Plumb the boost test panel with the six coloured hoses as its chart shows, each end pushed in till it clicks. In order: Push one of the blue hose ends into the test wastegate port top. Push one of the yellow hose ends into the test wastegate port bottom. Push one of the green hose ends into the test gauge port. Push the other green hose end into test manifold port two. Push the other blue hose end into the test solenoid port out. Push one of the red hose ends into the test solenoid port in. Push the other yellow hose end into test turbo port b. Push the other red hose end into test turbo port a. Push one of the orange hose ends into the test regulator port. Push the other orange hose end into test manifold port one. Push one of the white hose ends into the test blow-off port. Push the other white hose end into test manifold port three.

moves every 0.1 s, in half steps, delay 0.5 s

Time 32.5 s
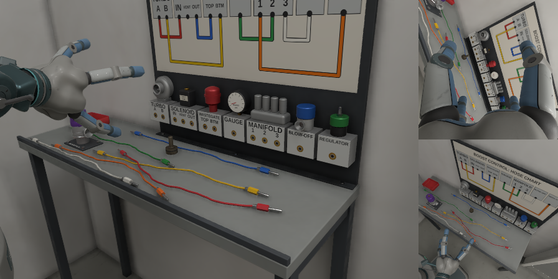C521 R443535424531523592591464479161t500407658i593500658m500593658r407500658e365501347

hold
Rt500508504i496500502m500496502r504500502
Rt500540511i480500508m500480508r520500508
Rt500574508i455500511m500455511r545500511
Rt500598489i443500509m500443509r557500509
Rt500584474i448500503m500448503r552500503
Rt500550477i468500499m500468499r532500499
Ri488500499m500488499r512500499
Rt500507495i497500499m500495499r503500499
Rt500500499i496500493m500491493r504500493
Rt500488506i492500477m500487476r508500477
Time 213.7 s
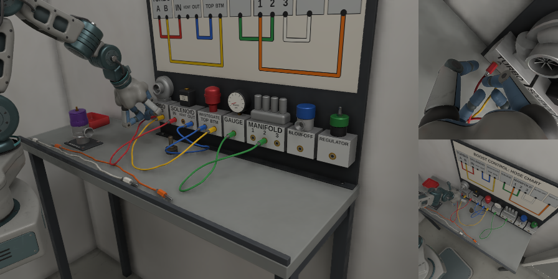C521 R445583528529584546578507438042t500460661i494500648m500520624r479500624e385488455

R489472449504518501500
R495476438505528503500
R498482431505536503500
R502488431505538503500
R506494430505536505500
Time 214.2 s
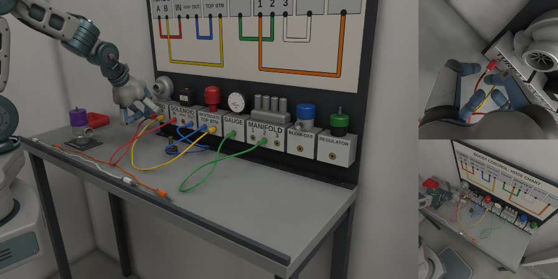C521 R444581525530584546578507437035t500466658i500500651m500520624r479500624e382487452

R508496431505536505500
R510498431505536503500
R510498431505536503500e468498490
R512500431505536503500e471498497
R512504431505538505500
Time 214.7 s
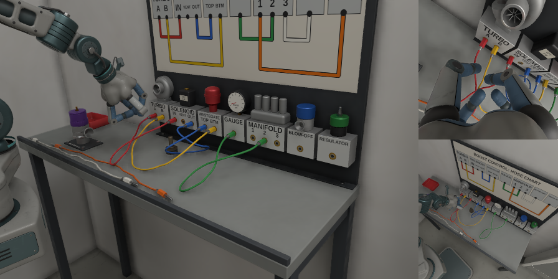C521 R443575509539582541559512420034t500467658i501500651m500520624r479500624e370485442

R514506430505538505500
R516506432505536503500
R514506432505536503500
R514508432505536503500
R516512432505536503500
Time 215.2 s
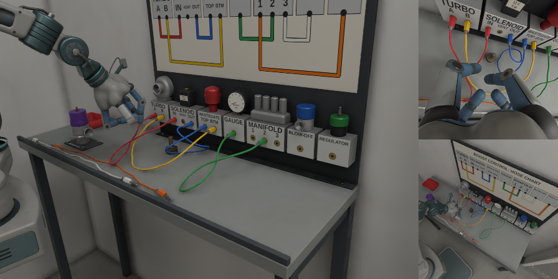C521 R446574490548582531529519406034t500467658i501500651m500520624r479500624e361484438

R516514432505538503500
R517516434505538505500e516500497
R517518434505536505500
R515524434505536503500
R520528440505536503500
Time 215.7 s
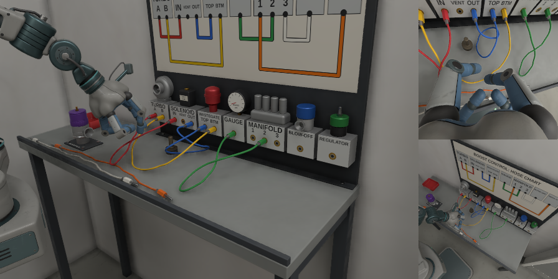C521 R449576472554582519496525403034t500467658i501500651m500520624r479500624e358484436

R518534444505536503500
R513538447505536503500
R511542461505536503500
R508540476505532503500
R504528487502520502500
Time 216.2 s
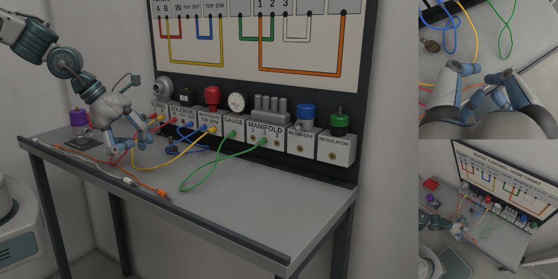C521 R454581454554584504463529412034t500467658i501500651m500520624r479500624e362485437

R501518496500508502500
hold
R500504500500500500500
R500500500
hold
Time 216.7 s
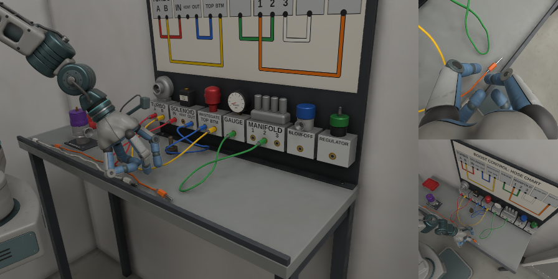C521 R457591442551586491436531430034t500467658i501500651m500520624r479500624e373485440

hold
R509504492
R517510483500502500500
R522520478
R522526478500502500500
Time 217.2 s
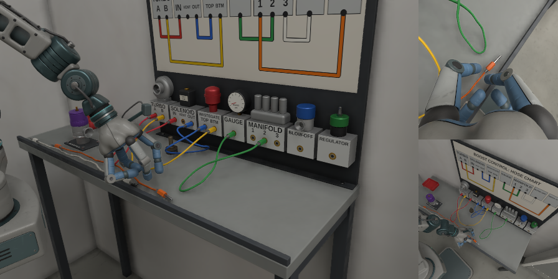C521 R458594441550586490433531433034t500467658i501500651m500520624r479500624e376486441

R515530483500502500500
R507528493
R502520498
R500512500
R502510502
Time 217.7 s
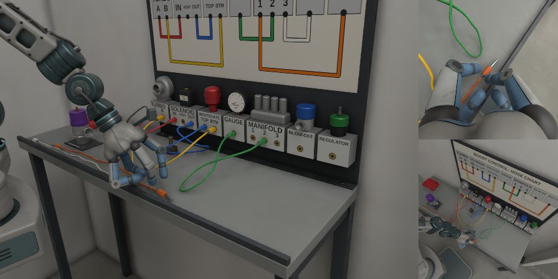C521 R461597437549586489432531433034t500467658i501500651m500520624r479500624e380487441

R505508505
R505506505
R503504504
Ri501500501
hold
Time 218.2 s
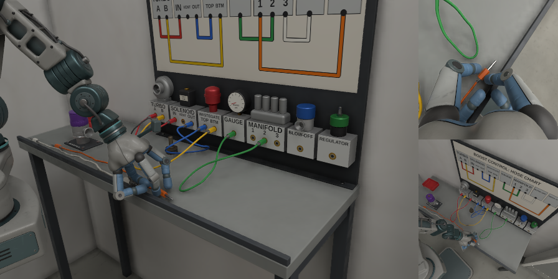C521 R463602436549586489432531434034t500467658i501500651m500520624r479500624e387488442

Ri502500502
hold
Rt500504501i501500501
hold
Rt500504501i502500501
Rt500504501
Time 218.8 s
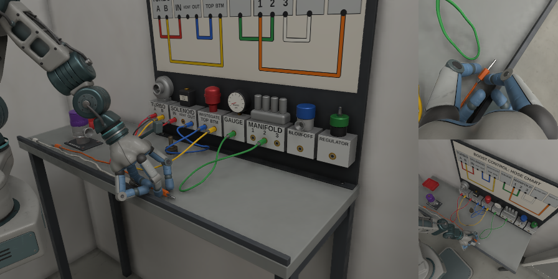C521 R464603437550586489432531434034t500467658i501500651m500520624r479500624e389489442

Rt500504501
Rt500504501
Rt500504501i502500502
Rt500504501
Rt500506500
Rt500509498i501500501
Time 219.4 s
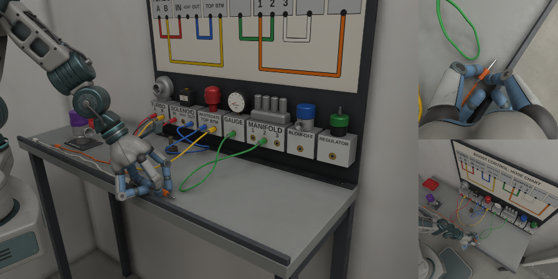C521 R464603437550586489432531434029t500472660i501500651m500520624r479500624e389489442

Rt500513495
Rt500513495i500500499
Ri499500499
R500504498
R500500498
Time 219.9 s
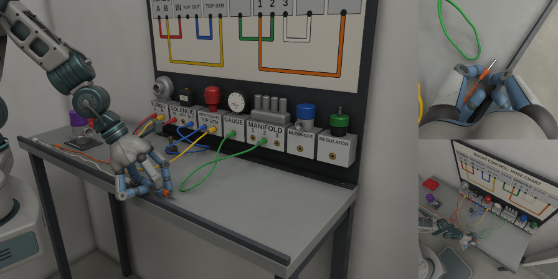C521 R464603437550586489432531434028t500474662i502500652m500520624r479500624e389489442

R500494498
R504482497
R509470496
R517460495500498500500
R525454491498494500500
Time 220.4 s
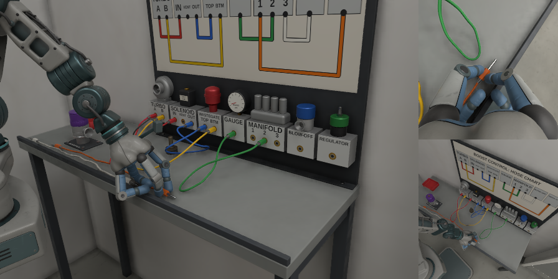C521 R464603437550586489432531434027t500475662i502500652m500520624r479500624e389489442

R536446485496482501500
R547442481492472501500
R559440479490468502500e506502489
R565442478490466502500
R569444475490464500500
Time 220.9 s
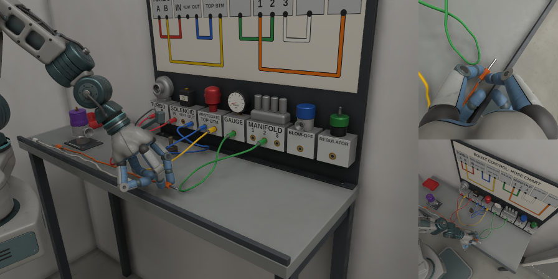C521 R466596436550586489432531433027t500475662i503500652m500520624r479500624e385487442

R572448473490466500500
R575452474490466502500
R577454474492464501500
R581458473492464499500
R581460473490466500500
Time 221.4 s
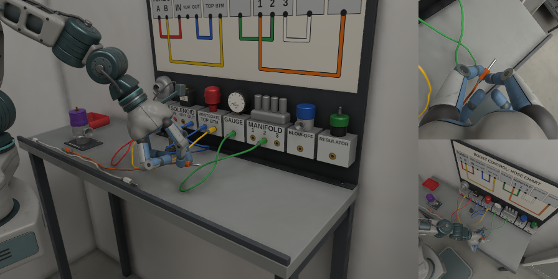C521 R480580431550586496453524415027t500475662i503500652m500520624r479500624e385487439

R581464475490466502500
R585470475492466501500
R586478472492466499500
R587482474492464499500
R588492478492464499500
